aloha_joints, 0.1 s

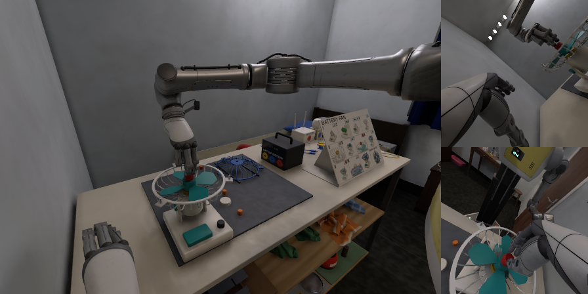R joints 83 27 -71 69 124 -94 -98, 621 -14 218, 0 2 -100, -91 41 1, 13, tips 16 36 134, 25 65 136, 7 65 135, -11 44 72. L joints -15 18 -15 125 -14 -17 14, 544 257 157, 81 -3 -59, -56 28 -78, 104, tips 9 10 133, 25 -112 135, 7 -113 135, -11 -113 131. Torso joints 762. Base. Camera 210 315 507, 60 -69 -39, -76 -65 -1
[-0.259, 0.318, -0.261, 2.182, -0.237, -0.303, 0.249, 1.00, 0.009, 0.010, 0.133, 0.025, -0.112, 0.135, 0.007, -0.113, 0.135, -0.011, -0.113, 0.131, 1.452, 0.478, -1.234, 1.198, 2.157, -1.645, -1.703, 0.12, 0.016, 0.036, 0.134, 0.025, 0.065, 0.136, 0.007, 0.065, 0.135, -0.011, 0.044, 0.072, 0.762, 0.000, 0.000, 0.000]

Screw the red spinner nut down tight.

[-0.258, 0.319, -0.261, 2.182, -0.236, -0.303, 0.250, 1.00, 0.009, 0.010, 0.133, 0.025, -0.112, 0.135, 0.007, -0.113, 0.135, -0.011, -0.113, 0.131, 1.462, 0.455, -1.240, 1.175, 2.140, -1.690, -1.743, 0.12, 0.016, 0.035, 0.134, 0.025, 0.065, 0.136, 0.007, 0.065, 0.135, -0.011, 0.044, 0.071, 0.762, 0.000, 0.000, 0.000]
